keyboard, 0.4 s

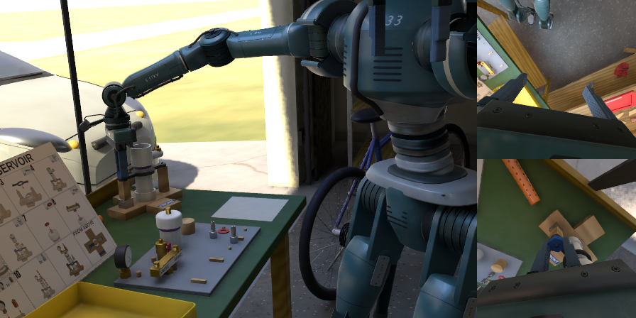R -342 452 1595, -1 100 0, -42 0 91, 26. L 236 97 890, 0 100 0, 48 0 -88, 110. Base. Camera 579, -2 26 96, 100 6 0

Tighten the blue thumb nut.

R> e13 x26
